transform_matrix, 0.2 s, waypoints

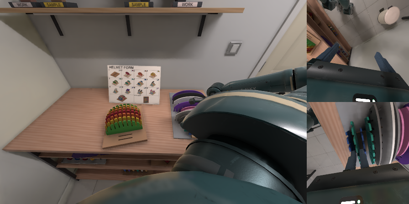R 164 -520 115, -1 0 -100, 67 -74 0, 13. L 271 330 458, 1 0 -100, 0 100 0, 110. Base. Head -45 41. Camera 89 -60 585, 54 -54 -65, -71 -71 0
right matrix: 0.742 0.671 -0.008 0.164 0.671 -0.742 -0.004 -0.520 -0.009 -0.003 -1.000 0.115; gripper: 0.013
left matrix: -1.000 -0.001 0.007 0.271 -0.001 1.000 0.002 0.330 -0.007 0.002 -1.000 0.458; gripper: 0.110
base: 0.000 0.000 0.000
head: -0.784 0.707

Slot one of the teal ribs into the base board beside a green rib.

right matrix: 0.735 0.678 0.005 0.163 0.678 -0.735 -0.004 -0.520 0.001 0.006 -1.000 0.107
left matrix: -1.000 -0.001 0.001 0.271 -0.001 1.000 0.000 0.330 -0.001 0.000 -1.000 0.457
base: 0.000 0.001 -0.001
head: -0.781 0.706
